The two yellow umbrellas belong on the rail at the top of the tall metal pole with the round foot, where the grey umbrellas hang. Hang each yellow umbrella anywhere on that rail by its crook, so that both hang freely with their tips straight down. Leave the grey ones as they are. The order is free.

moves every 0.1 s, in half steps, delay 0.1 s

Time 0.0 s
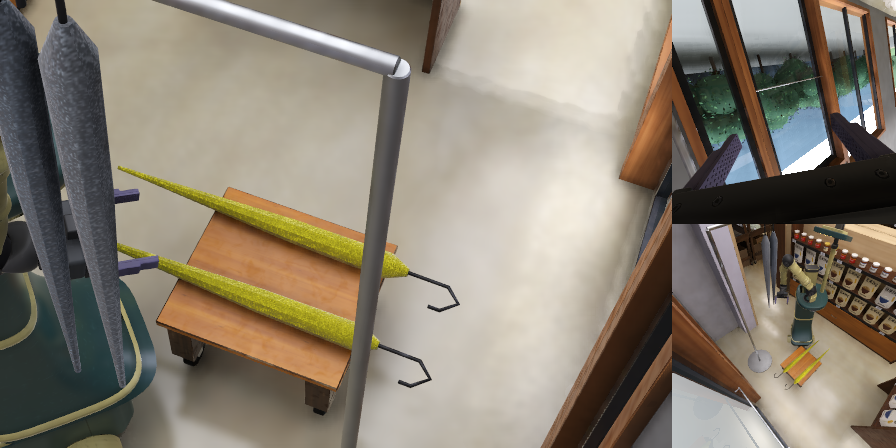C558 R441856472593519532468496595110e399769469

hold
R504494507497498503500
R512488516496494507500
R522476532490488512500
R532464546484484518500
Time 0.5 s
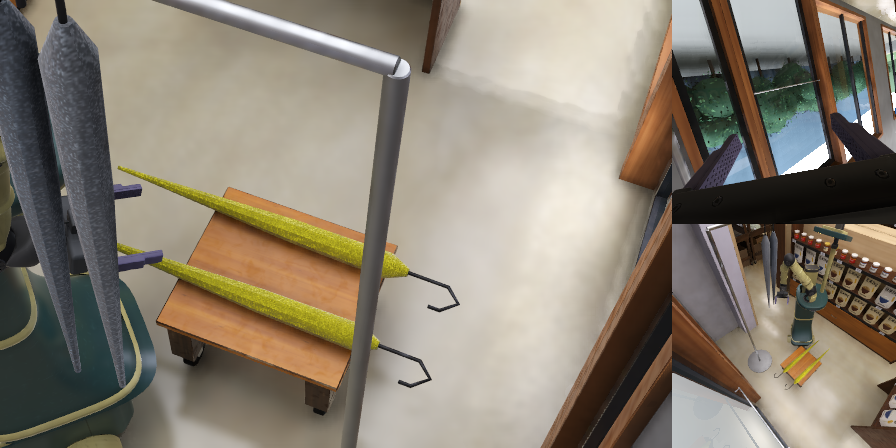C558 R443854474591523534465497594110e400766472

R535456555479484522500
R534456556477486525500
R534456551474488525500
R533456544471492522500
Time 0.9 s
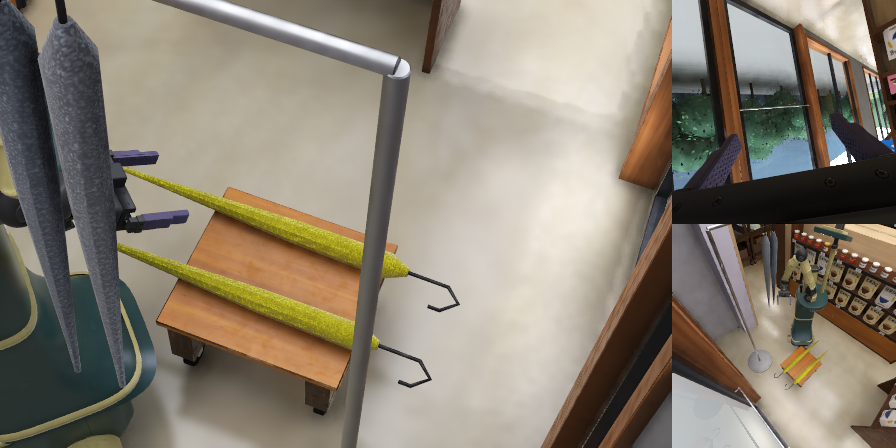C558 R450845485581544539454505589110e395753497

R531456534468496519500
R535456522467500517500
R544456506467504514500
R555458492464506512500
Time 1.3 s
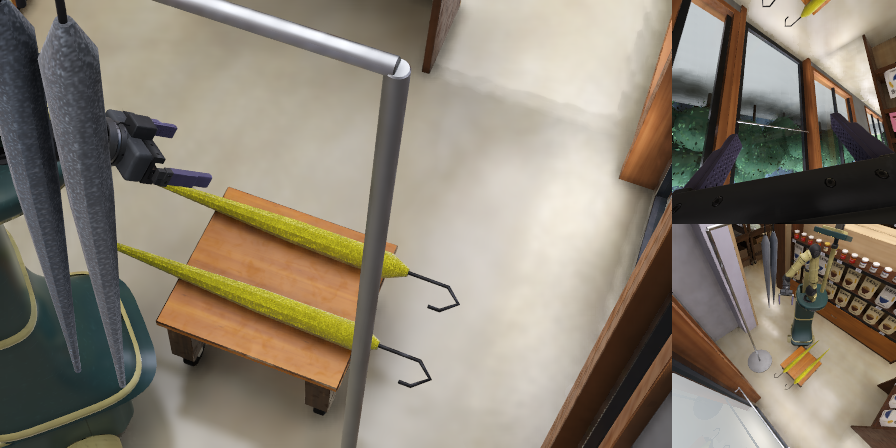C558 R458836491572563528451518585110e381747519

R572466477466506510500
R586478463466506510500
R594500454469504510500
R595520452473502512500
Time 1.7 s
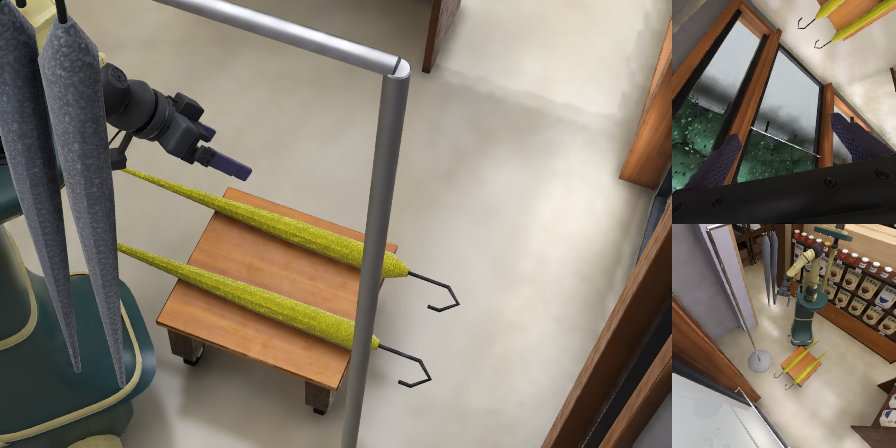C558 R474830485567574508451536580110e380747523

R592536452474502513500
R589544455473502512500
R588550456473502509500
R589550455470504503500
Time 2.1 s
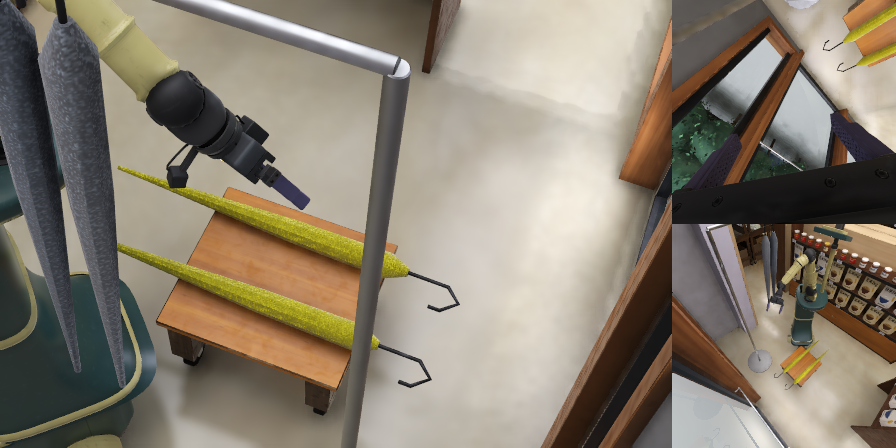C558 R494838475560580492448546572110e398750515

R588546456468508498500
R583540460468510492500
R575528466466512488500
R565516470467512485500
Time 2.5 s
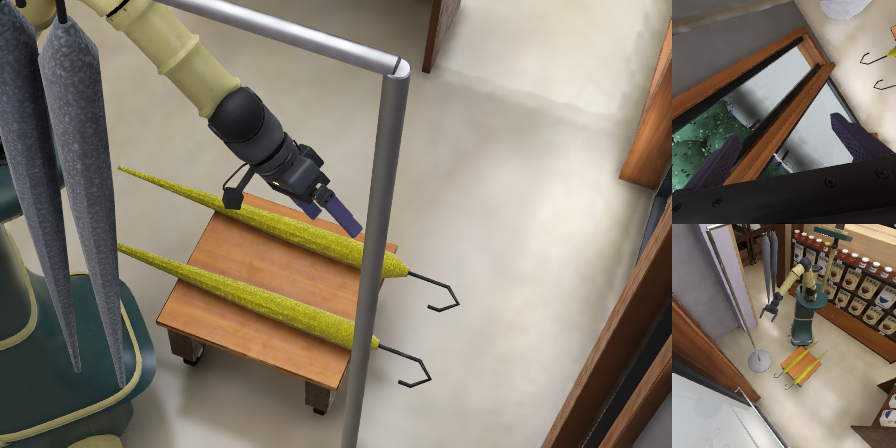C558 R513846466561573470454563562110e418757513

R555506476468512481500
R543500479470512479500
R535492481471512478500
R527484485471510478500
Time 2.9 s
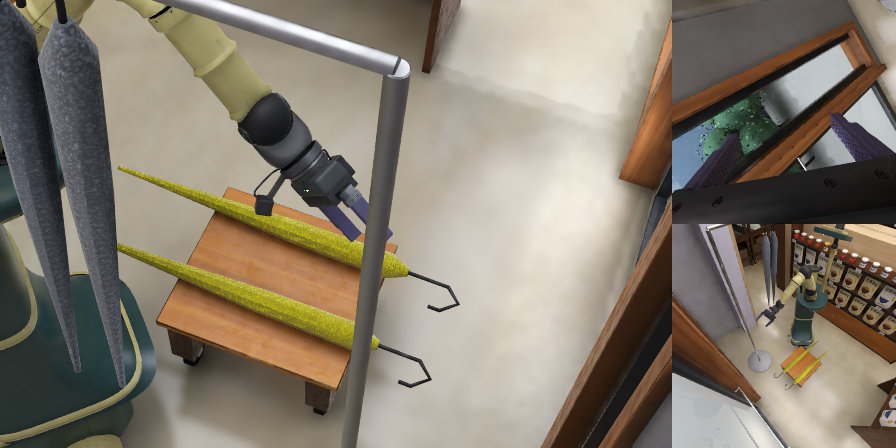C558 R524846461567555450469582548110e431764520

R519478491472510476500
R513472493474512475500e527520532
R507464496474510475500e524520535
R501462501472510476500e520518530
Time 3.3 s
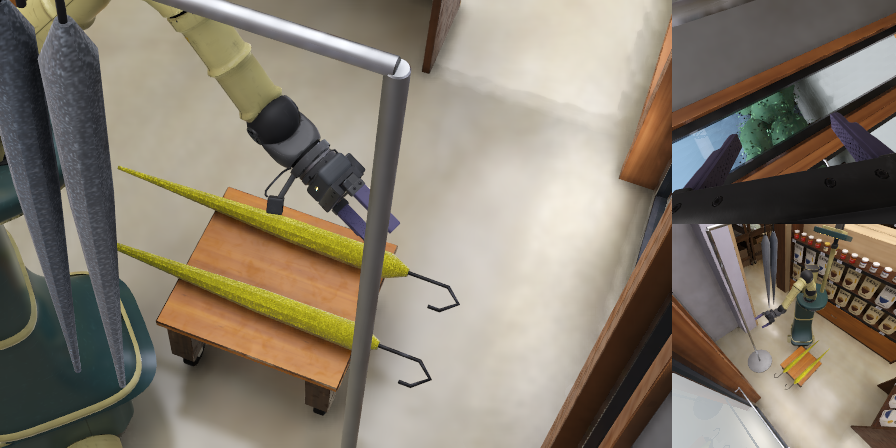C558 R529841459570531436488594532110e438768526

R491458503471510475500
R486456505473510474500
R483452508474510475500
R477452511474510475500
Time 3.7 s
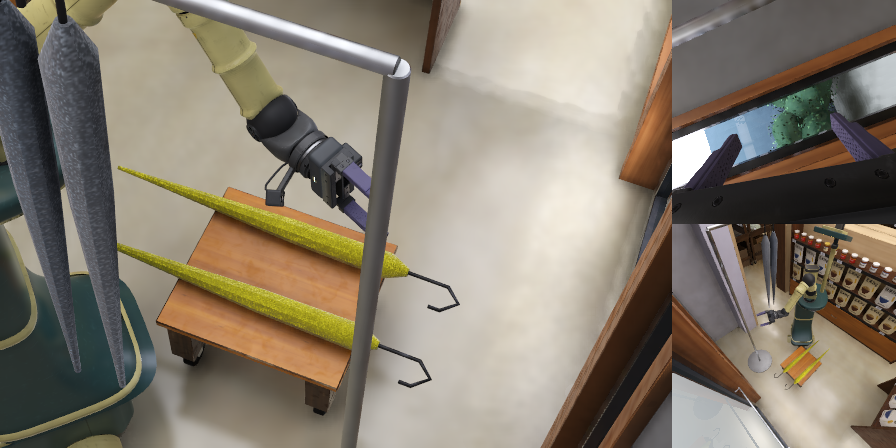C558 R527833460569507428505599514110e441771531

R470450515472510476500
R464448517472512476500
R460448521471512475500
R455450525471510475500
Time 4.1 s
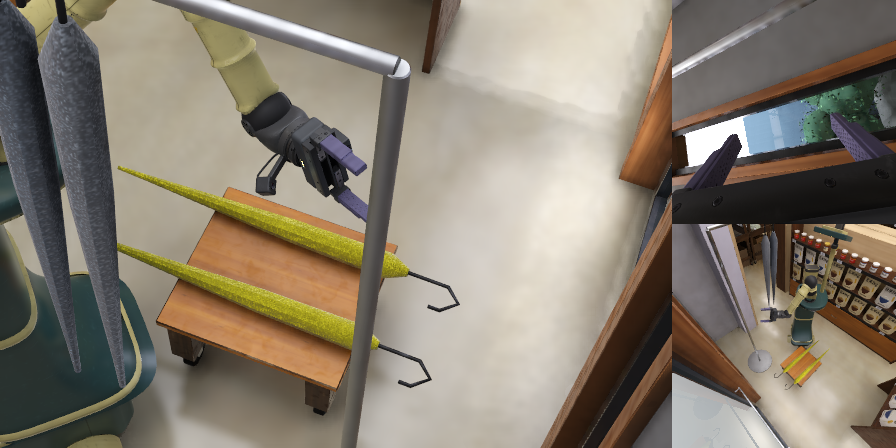C558 R520820464561477424524597491110e442773537

R452450528472510476500
R451448529471510478500
R457458527475510482500
R468472519482506487500
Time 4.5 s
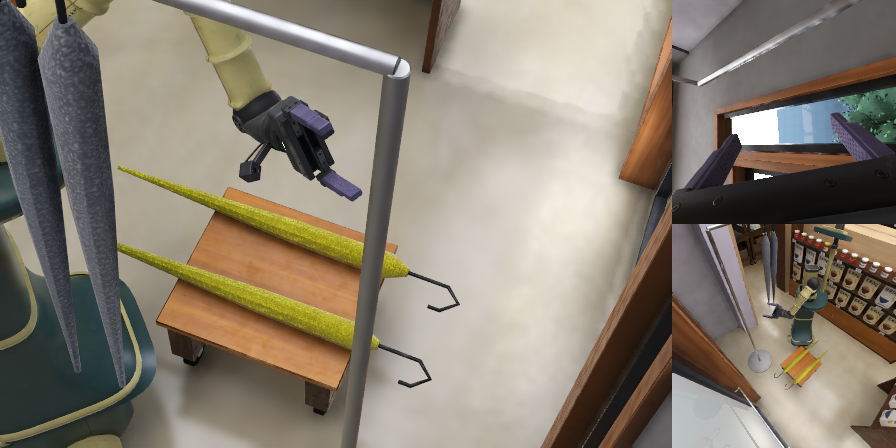C558 R510809470551452428538587469110e443775542

R483484511489504491500
R493492504
hold
hold
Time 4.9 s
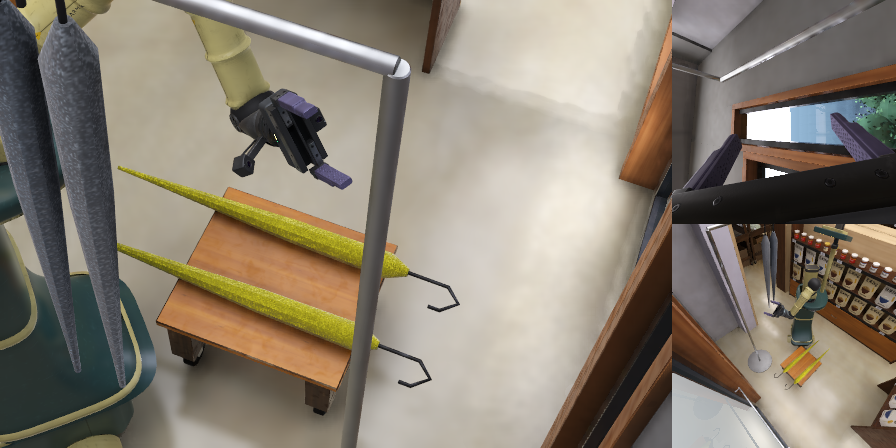C558 R507806472546445431541583462110e444776544

hold
R501504499
R500510500e501512504
R500520500e498522504
R500530500e497532503
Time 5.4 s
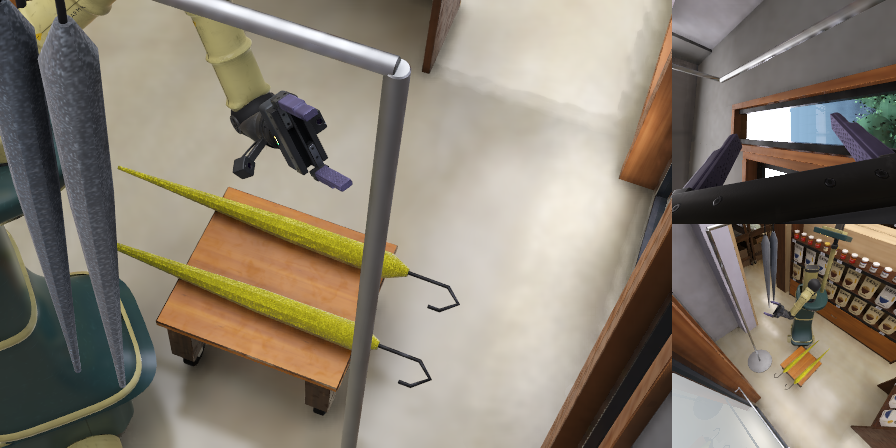C558 R507808472546445430541583462110e444777544

R499538499e500540500
R499548499e504546502
R500554500e507550502
R500548500e503546500
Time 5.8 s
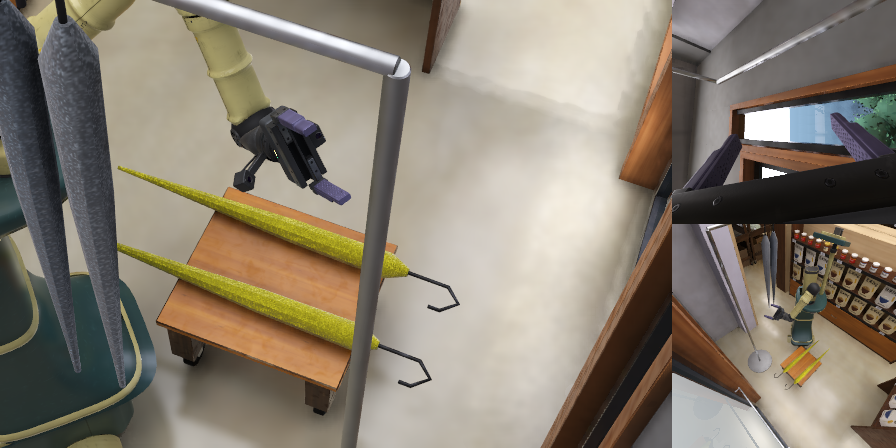C558 R507818472546445430541583462110e444785545

R500544500e500544500
R499542499e500542500
R500540500e497540500
R500542500e500542500
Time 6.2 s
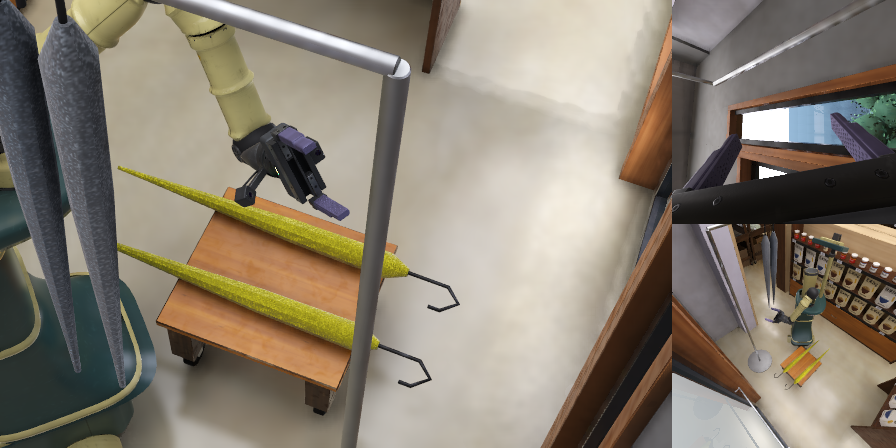C558 R507827472546445431541583462110e445795545

R500542500e500542500
R500542500e500542500
R500542500e500542500
R499540499e499540501
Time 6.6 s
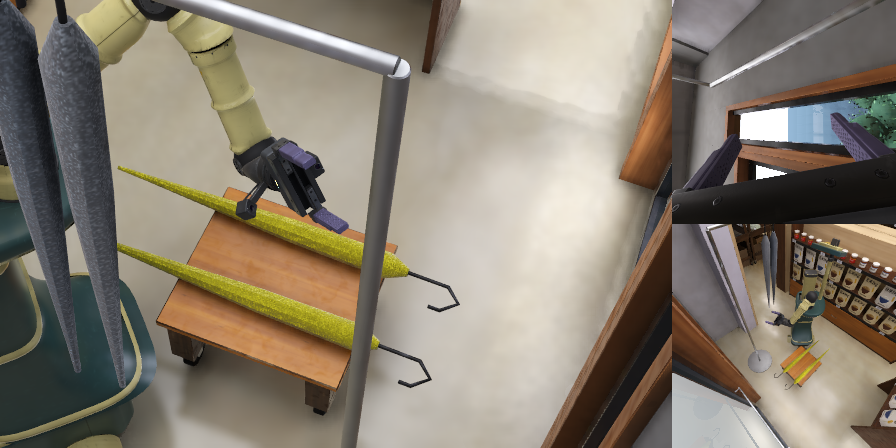C558 R507837472546445430541583462110e445805545

R500540500e497540500
R500542500e500542500
R500542500e500542500
R500540500e500542500
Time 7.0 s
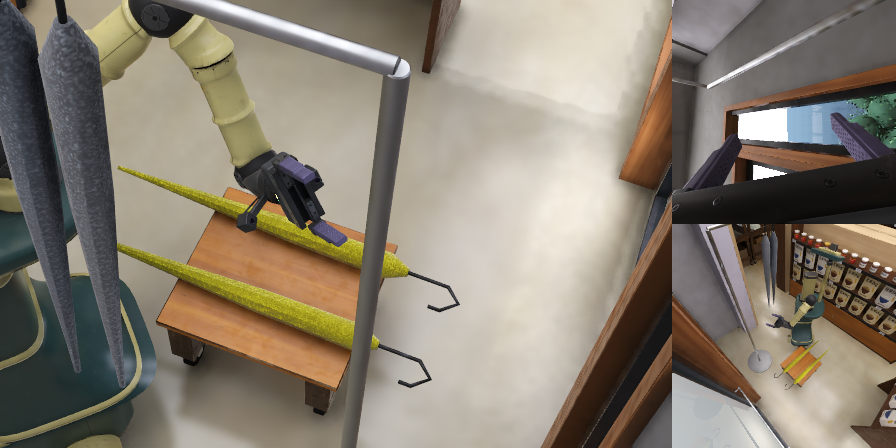C558 R507846472546445430541583462110e445814545

R499540499e497540500
R499542499e499542501
R500542500e499542501
R500536500e497538500
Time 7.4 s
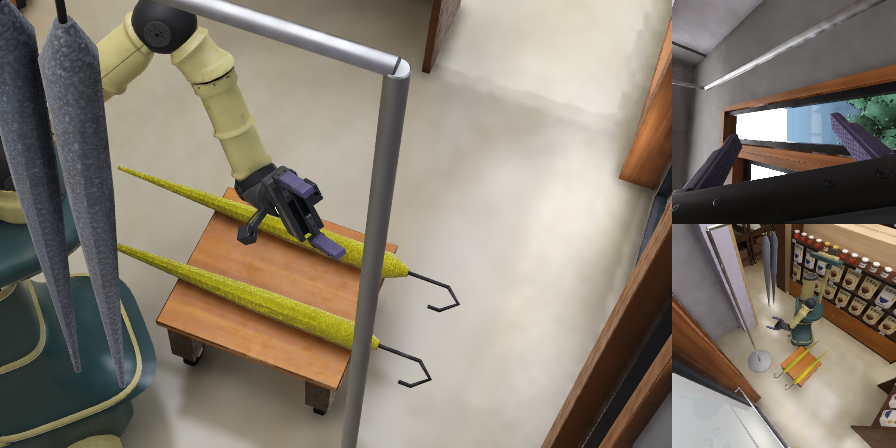C558 R507854472546445430541583462110e445823545

R499528501e492532500
R499518501e493520498
Re497508500
hold
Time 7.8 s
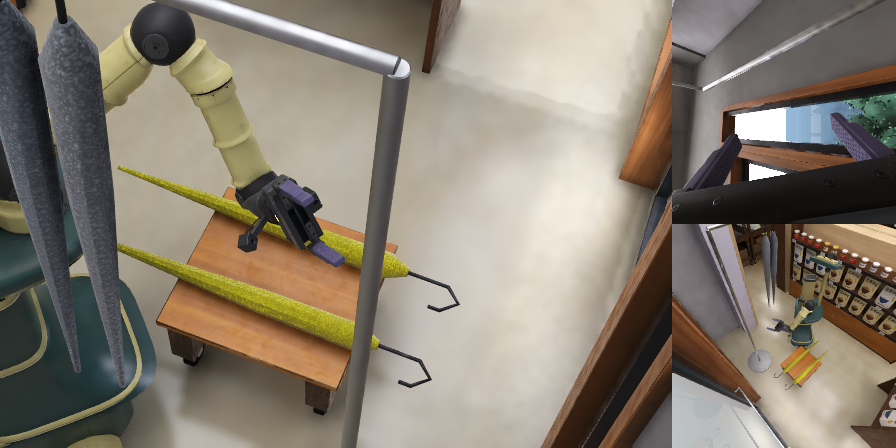C558 R507860472546445430541583462110e444830544

hold
hold
hold
R501504499501500501500
R507512499504498504500
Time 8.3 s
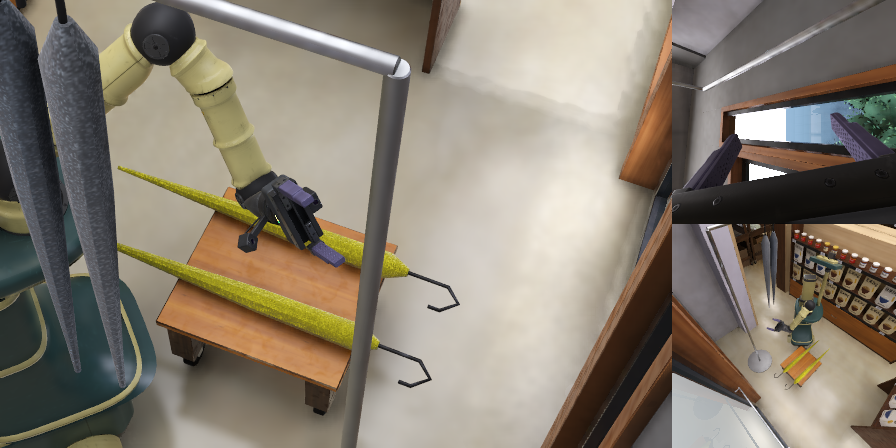C558 R507860472546445430541583462110e444830545

R514524500507498507500
R520540501509498513500
R525554504514496517500
R531568507518494522500
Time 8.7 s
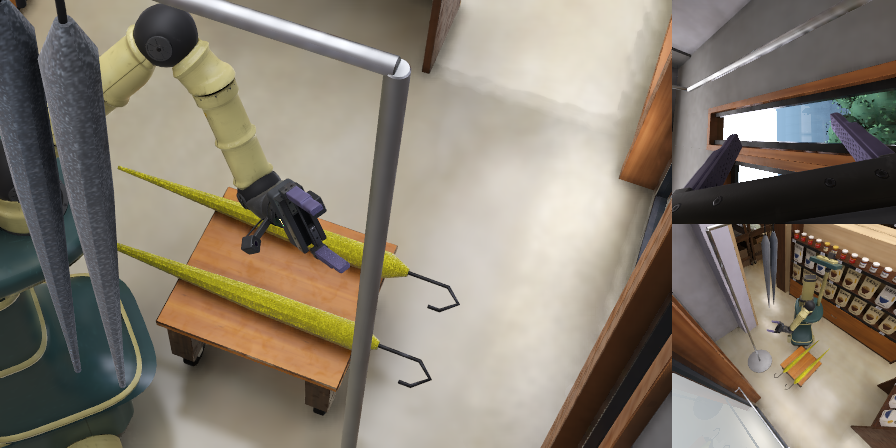C558 R510865472550451429537587466110e445831544

R536582513520494528500
R539596518524494532500e510508490
R539610524526492536500e510508488
R537622534527488541500e512512492
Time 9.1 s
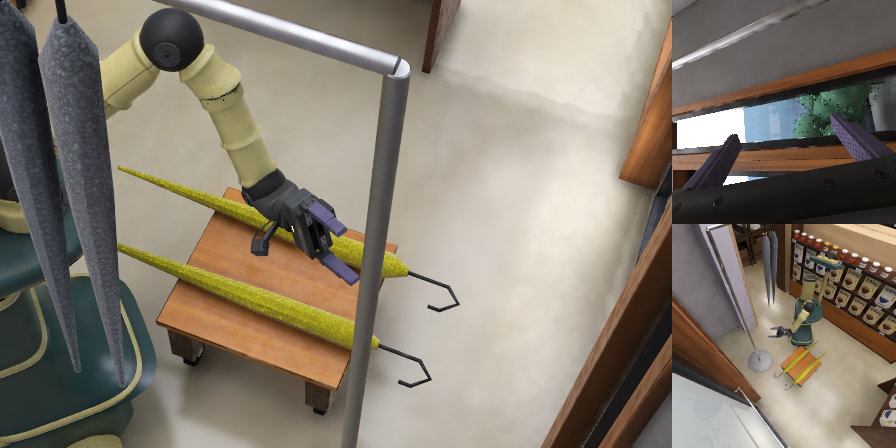C558 R517883475560473425520596482110e447833544

R535634549530484543500e513514493
R529644566531482548500e514514495
R523654583528480553500e519520496
R517666612522474562500e522530506
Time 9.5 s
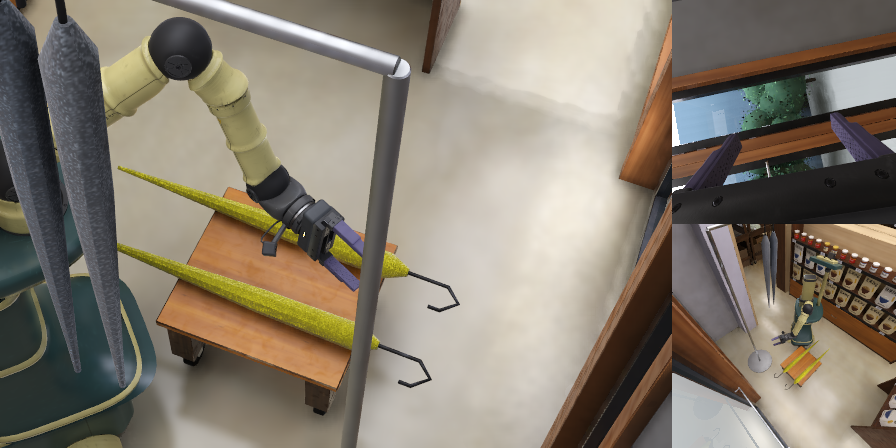C558 R525911485571510430490599503110e450836542

R510674639513466567500e528542521
R503658650504462562500e529552533
R499636646493460554500e527558543
R494618634483460546500e522562550
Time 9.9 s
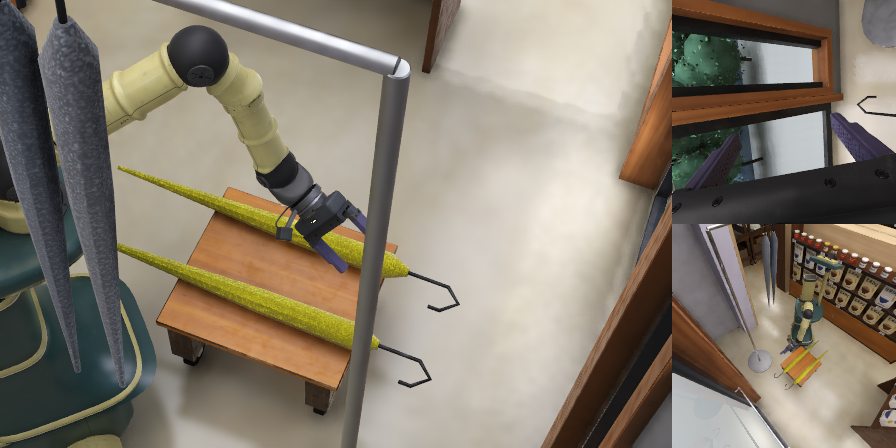C558 R528950516569553451441581503110e456845547

R489608626479460539500e518566557
R482604621479458536500e511564558
R476600618478458535500e507568560
R468598612478458532500e501568559
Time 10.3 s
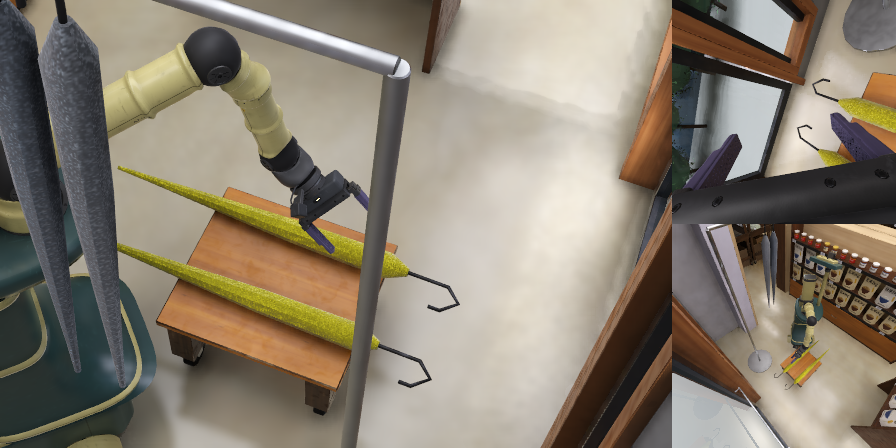C558 R525974543565566462424558471110e460860559

R460596609479458530500e497566555
R454592603481460529500e494566552
R450588596482462528500e490564551
R445584590484462526500e486560549
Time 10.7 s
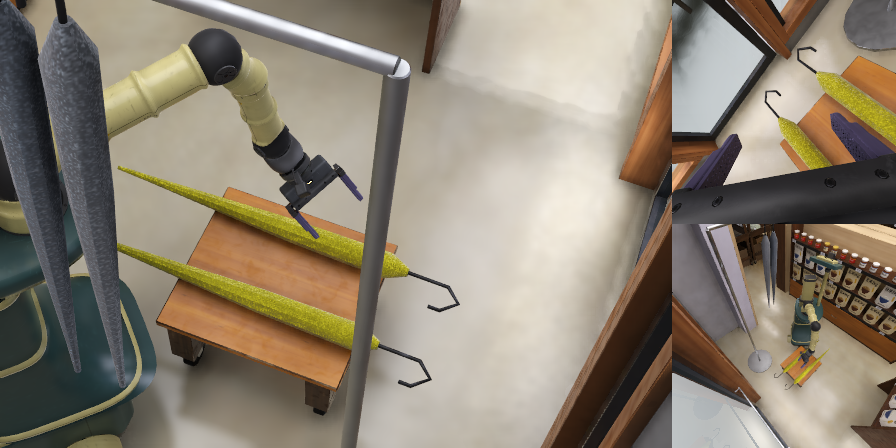C558 R518992563560574469426537444110e459874572

R442580582485462525500e486556541
R445572573487466521500
R445566565488468519500
R449558556491472517500
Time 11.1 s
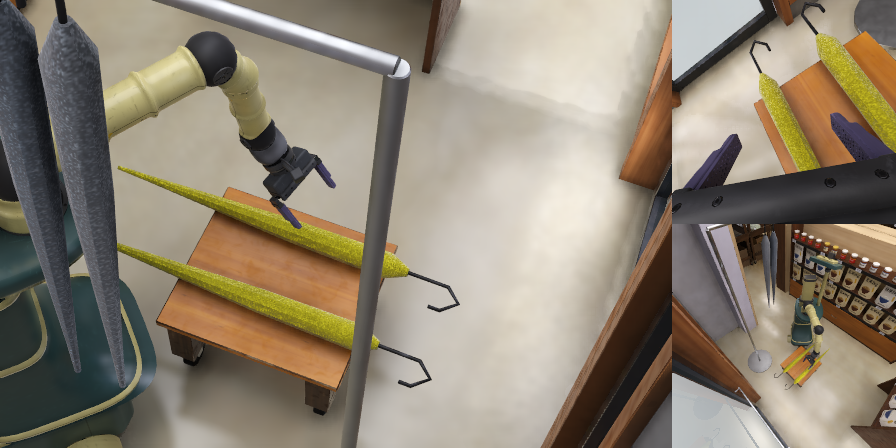C558 R505999583552582476441514420110e456887581

R453550547492476515500
R458544540494478514500
R465536533495482510500
R471528525496486507500
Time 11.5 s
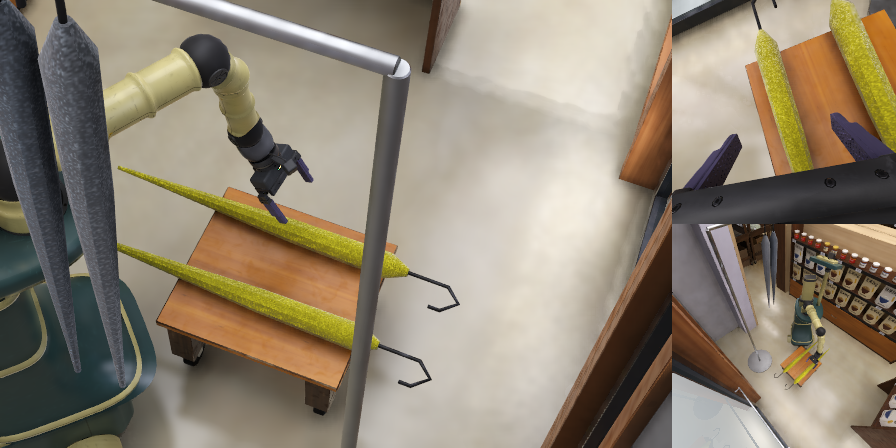C558 R495999593547586480456503410110e452896587

R480520516497490506500
R487510509498494504500
hold
R499500501
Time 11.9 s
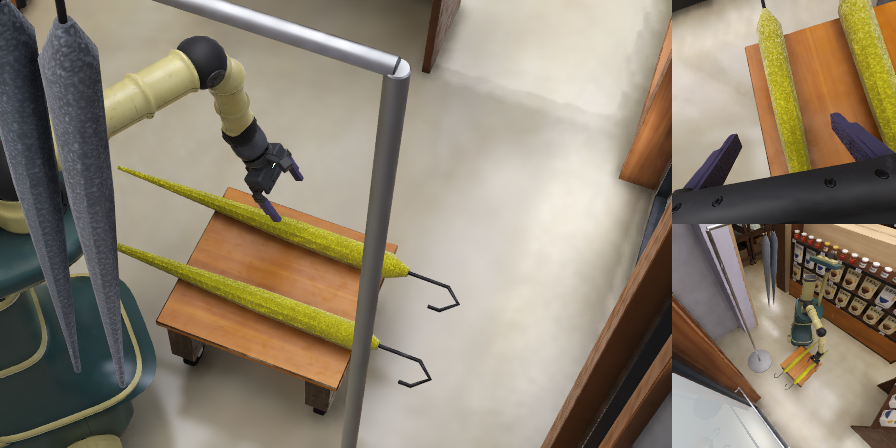C558 R491999596545587481461500408110e451899589

hold
hold
R511516495500500500476
R523534489
R536556483
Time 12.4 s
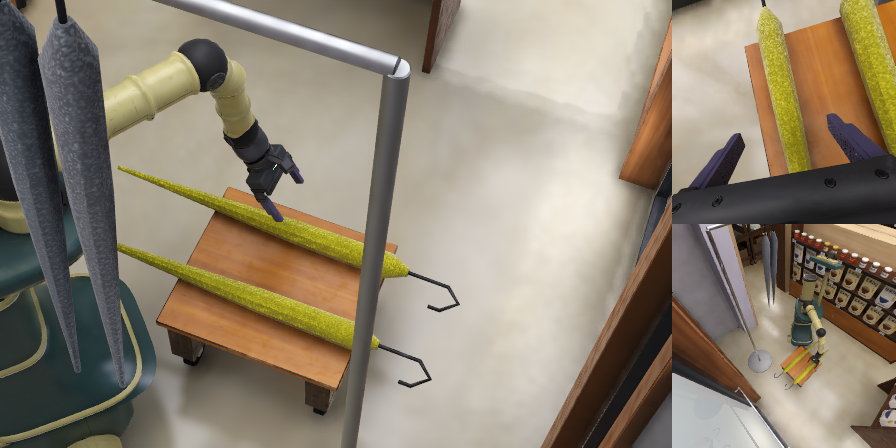C558 R492999596545587481461500408102e451901589

R546570479
R546578479501498499500
R540576482
R533570486
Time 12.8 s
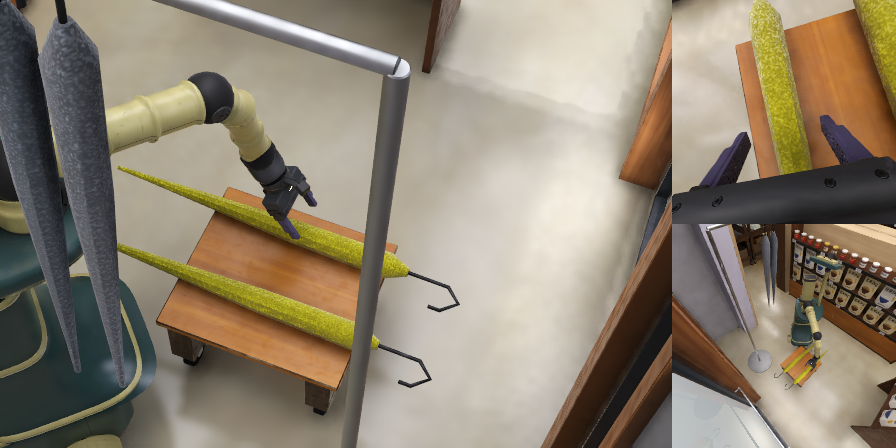C558 R502999591545588482462500408086e453917583

R526560490
R520550492
R517540495500500500500
R513530496
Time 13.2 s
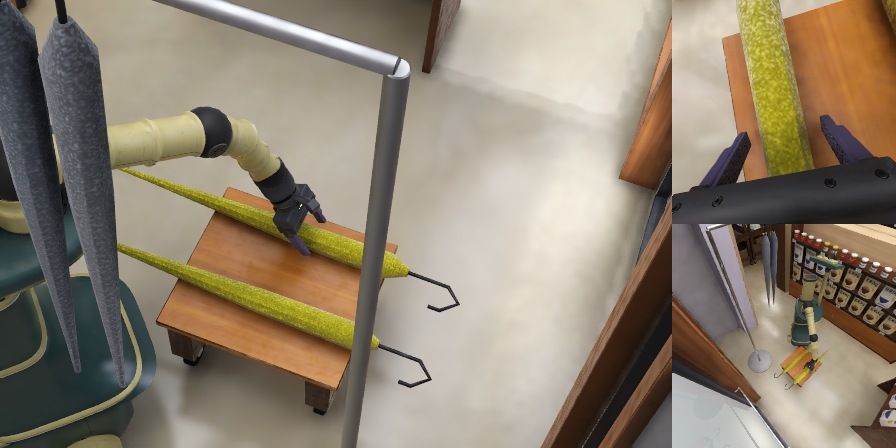C558 R507999589545588482462500407086e452934576

R509520497
R504510499
hold
hold
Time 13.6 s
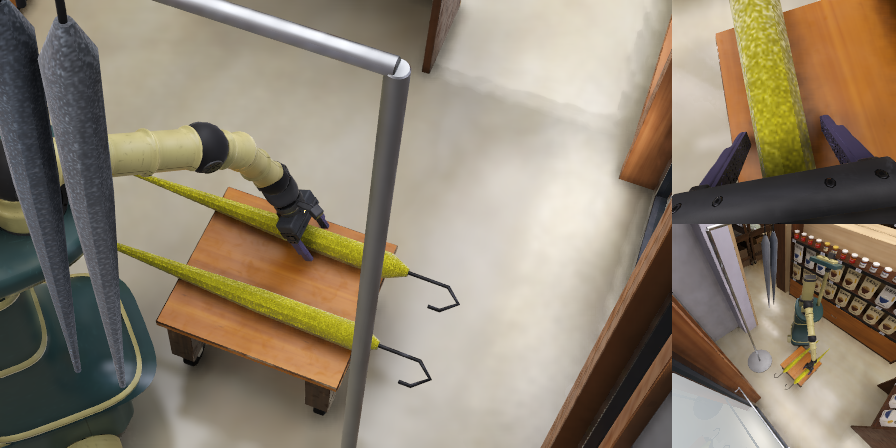C558 R508999589544588482462500407086e450942572

R500498500500500500460
R500498500500500500460
R500500500500500500460
R499500499500500500460
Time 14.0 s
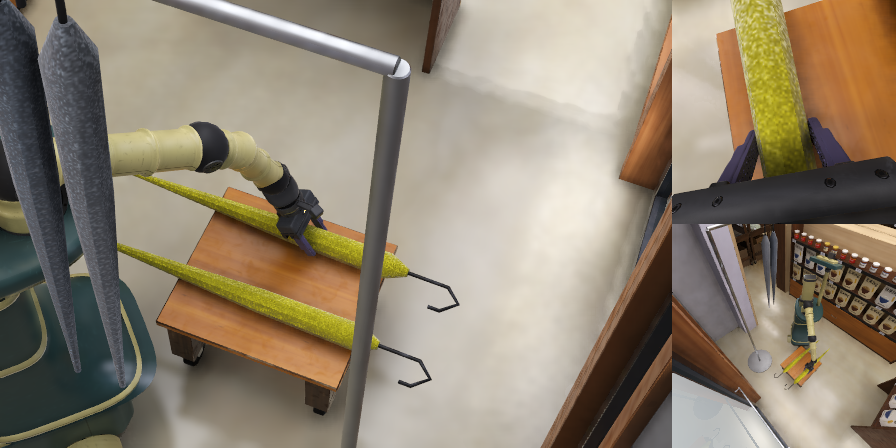C558 R509999589545588482462500407057e450942572

R499500499500500500490
R500500500500500500490
R500500500500500500490
hold
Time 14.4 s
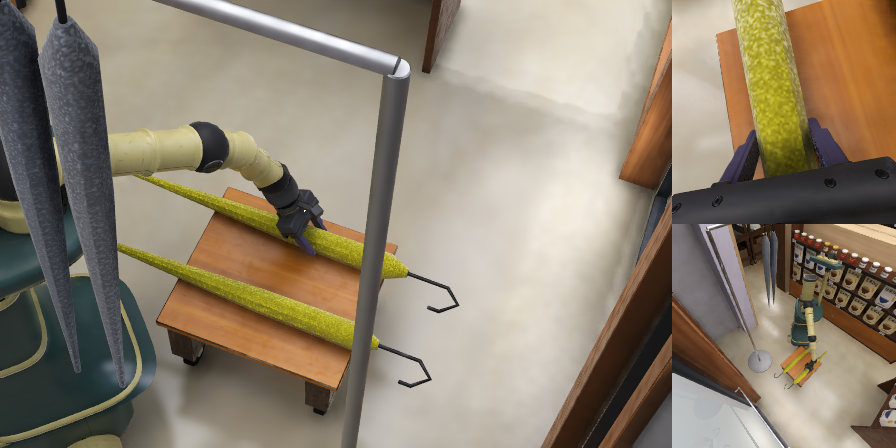C558 R509999589545588482462500407057e450942572

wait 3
R500490500
R501474499
R503444497
R503420492499500499500
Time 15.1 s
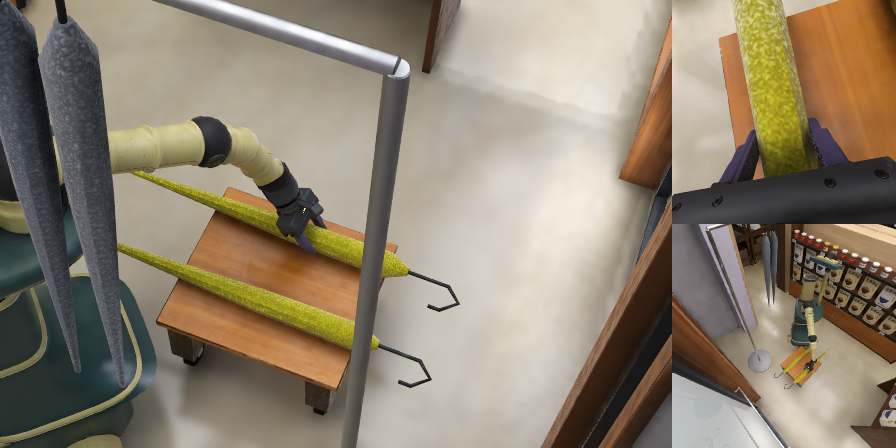C558 R509999588545588482462500407057e452939573

R505400485497502497500e521384535
R505390476497502494500e516380532
R507386469495502491500e511384523
R507388463495504491500e507390513
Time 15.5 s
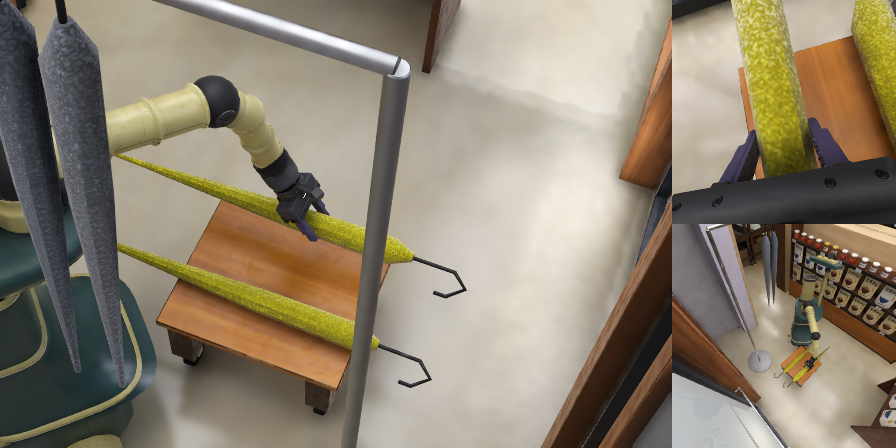C558 R510999584548586480462500408057e456915579

R508388459493504490500
R510388452492504488500
R510390449491504487500
R510392447489504485500
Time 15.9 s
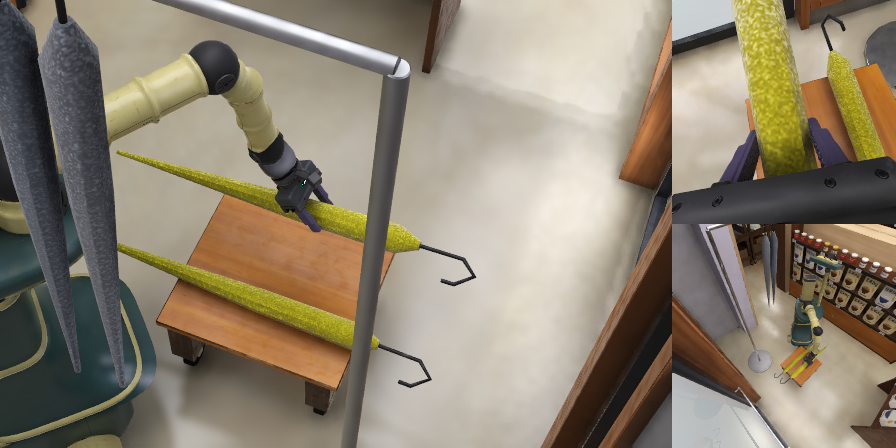C558 R511999575554580475459499409057e457892581

R510394444491504484500
R512396440489506483500
R511398435488506484500
R509398437488506484500
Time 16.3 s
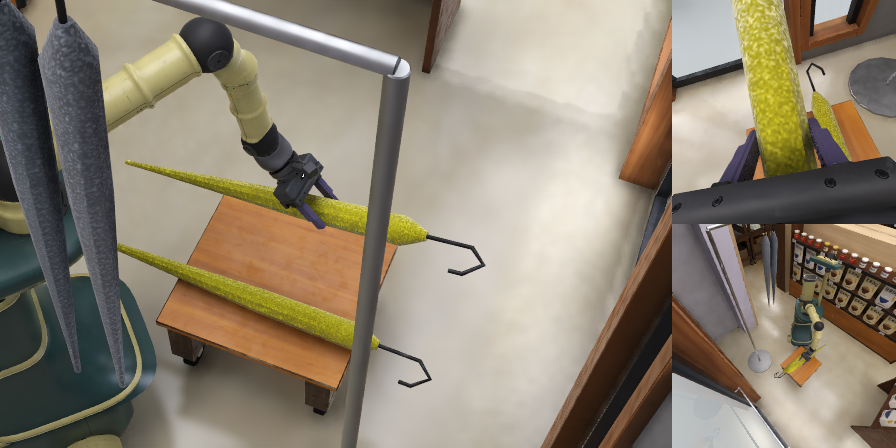C558 R513990563562571467456497410057e455874579

R509398437489506483500
R509398437489506483500
R509398437488504484500
R508398435488506484500
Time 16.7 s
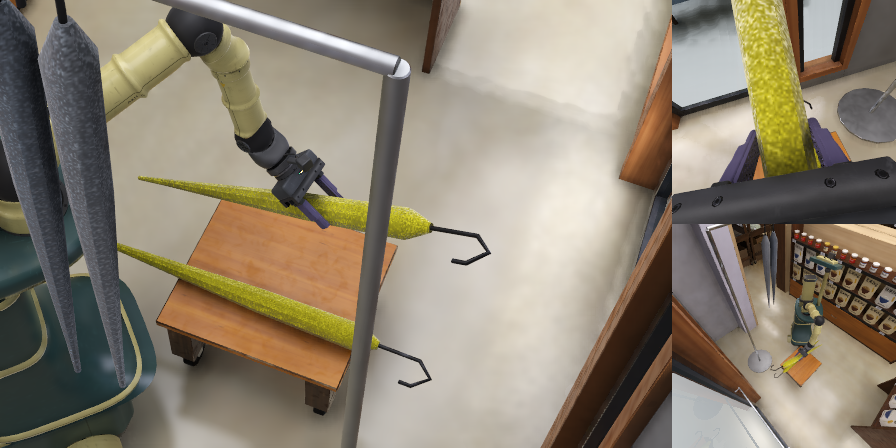C558 R515971551568562460453495412057e451859575

R506398437488506484500
R505398438486506483500
R504398436488506484500
R505398438488504484500
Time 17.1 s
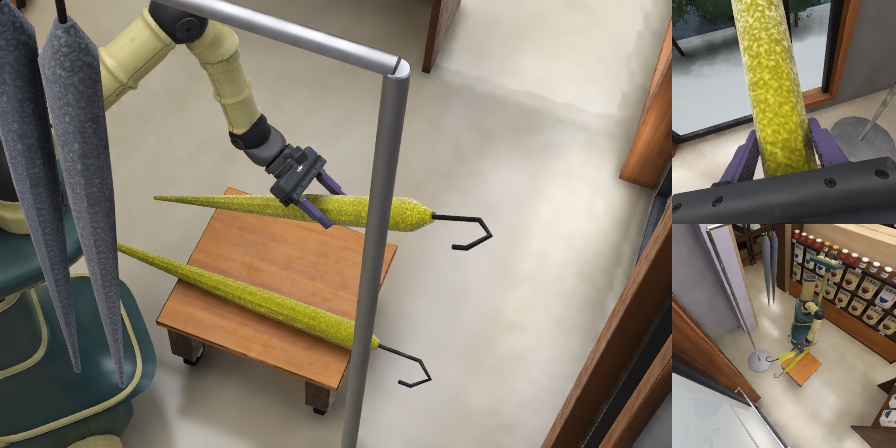C558 R516946536574547452449492414057e446846570

R504396436488504484500
R502398438488506484500
R502396438488506484500
R502396438488506484500
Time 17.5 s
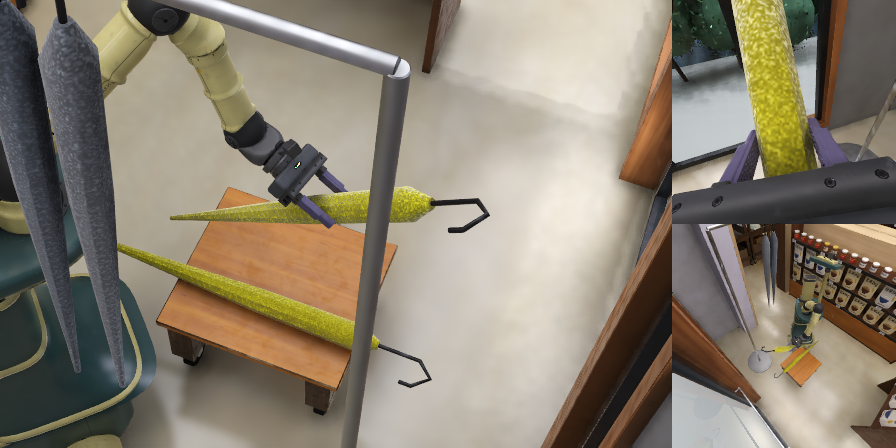C558 R517925522577534446445491417057e440835564

R502396438489506483500
R502398438488504484500
R501398439488504484500
R499396438488504484500
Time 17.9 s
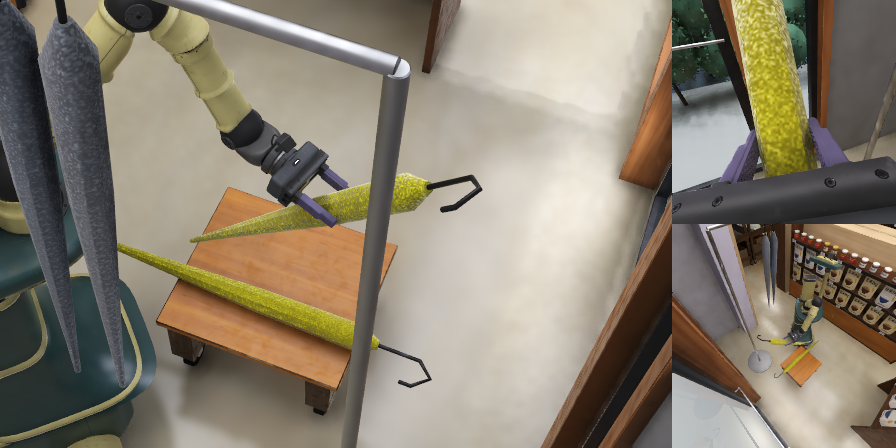C558 R517903509578520441442489419057e433825557

R499396438489504485500
R496398438489504485500
R495396439489506485500
R498396439489506485500
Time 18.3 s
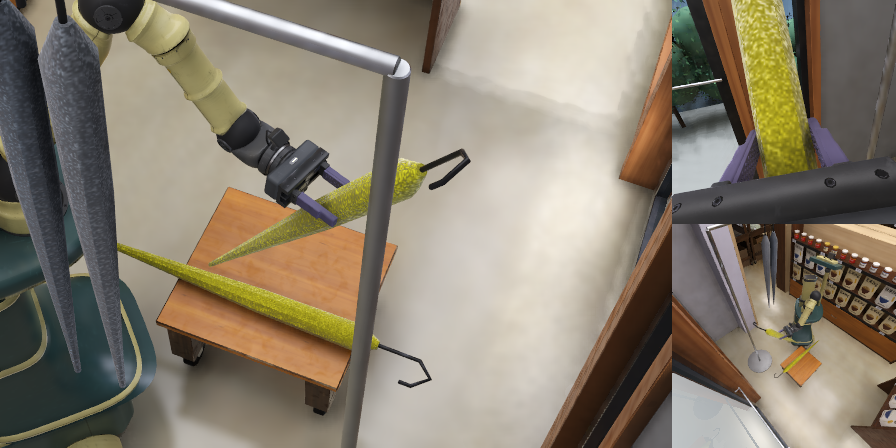C558 R517884497578508438439489421057e425817549

R498396439489504485500
R495398439489504485500
R495398439489504485500
R495398439489504485500
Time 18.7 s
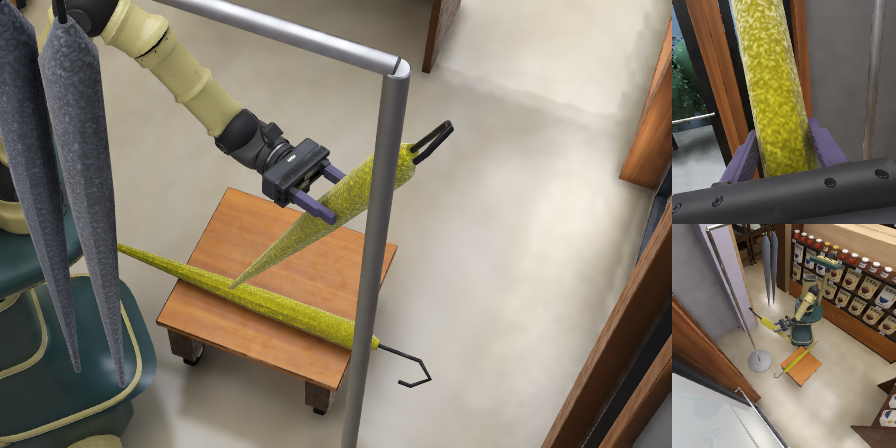C558 R516859483576494435435489425057e417811541

R493398440489504485500
R492396439489504485500
R493396440489502488500
R492398439489502488500
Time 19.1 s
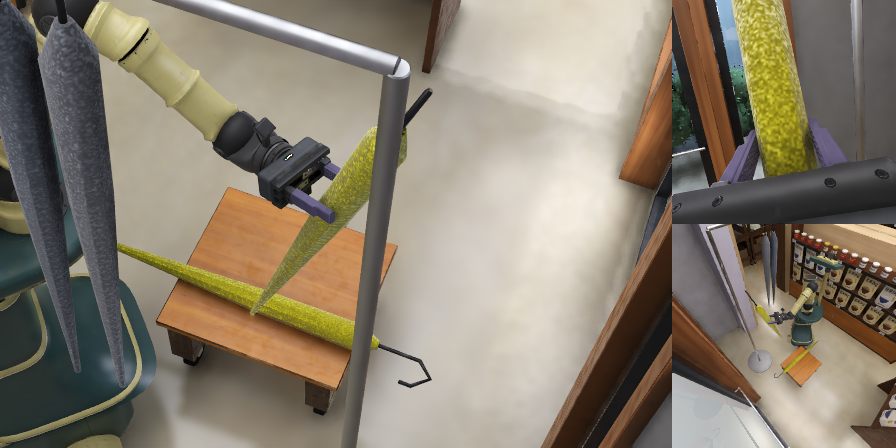C558 R515837469573481434432490428057e411808535

R491398440491504487500
R492400442491504487500
R492398442488504487500
R491398440488504487500
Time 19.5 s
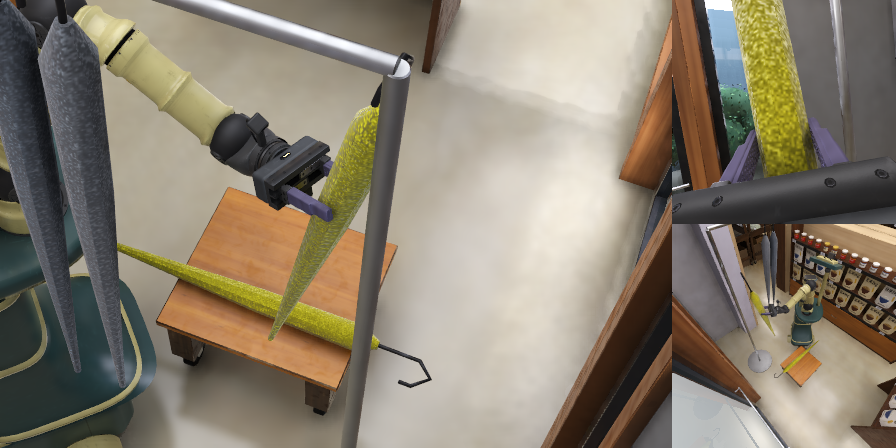C558 R514816456569470434429490430057e408806530

R491398440489502488500
R491400440489502488500
R489400442489504488500
R493406446490504490500
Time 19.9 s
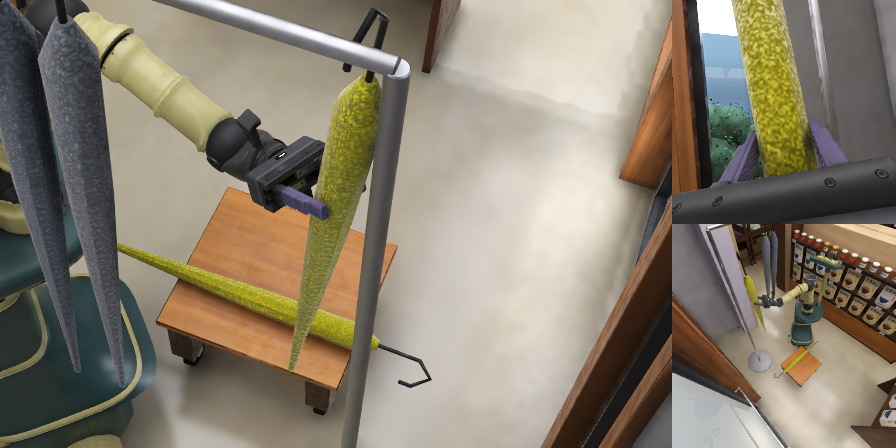C558 R512797445565460436427490432057e409807526

R494426459492502491500
R495452472495500494500
R496476487497500497500
hold
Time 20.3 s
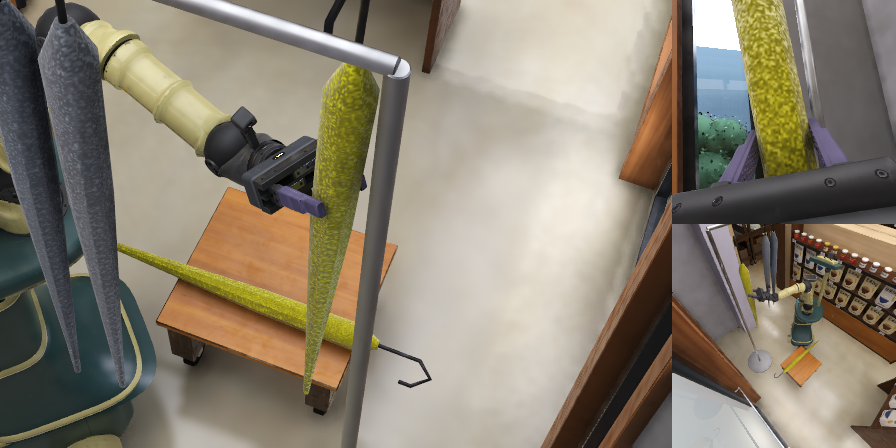C558 R511780435562453437425491434057e414808522

hold
hold
R501480499
R500456497
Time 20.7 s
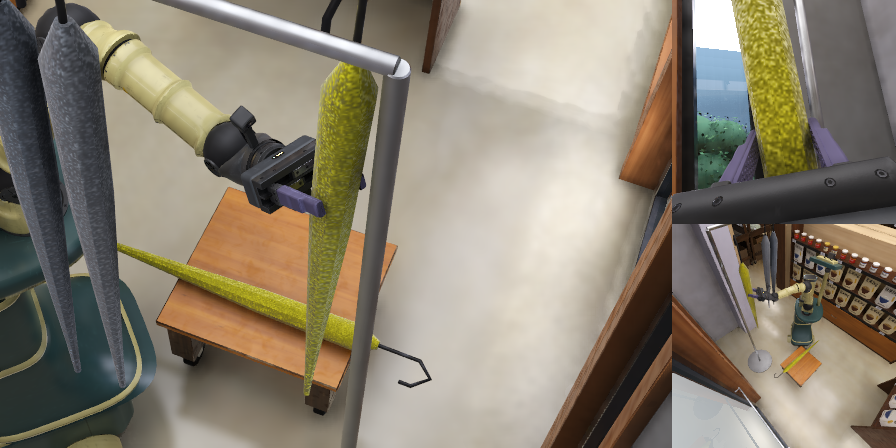C558 R510780435561452437425491434057e414808522

R497432494499500499500
R497416491
R495410483
R492410477
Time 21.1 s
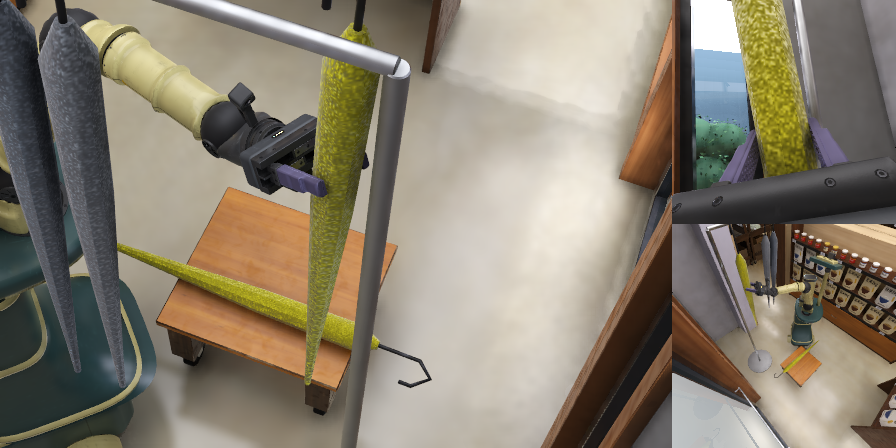C558 R511765433561452437425491434057e416809521

R486420464
R482436451
R475464436
R469486425
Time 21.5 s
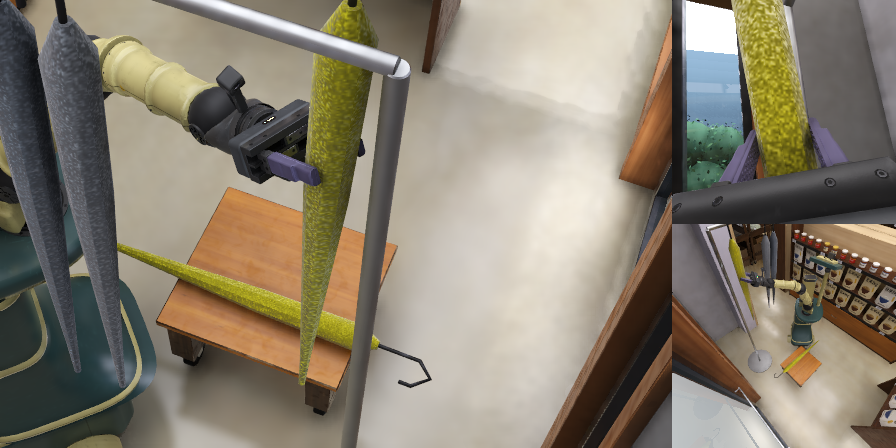C558 R508750424561452437425491434057e421813511

R468506428
R472522441
R484538466
R492548486
